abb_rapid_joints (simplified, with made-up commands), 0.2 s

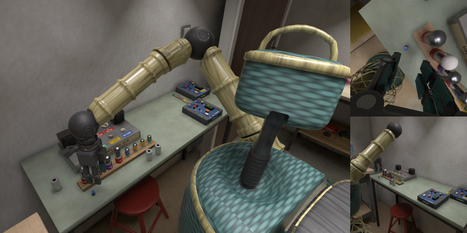R joints 130 -1 74 109 126 65 45, 463 271 110, 1 2 -100, 77 -63 0, 42. Torso joints 486. Base. Camera -89 347 741, 64 -50 -59, -59 -81 5
MoveAbsJ [130.2,-0.8,74.0,108.8,125.6,64.5,45.0], v10, fine, tool0;
g_MoveTo 42.3;
Set_torso [486.1];
Set_base [0.0,0.0,0.0];

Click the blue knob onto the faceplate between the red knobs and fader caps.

MoveAbsJ [128.1,-3.7,72.5,108.1,124.1,62.7,45.7], v300, fine, tool0;
Set_base [-0.1,0.0,0.0];
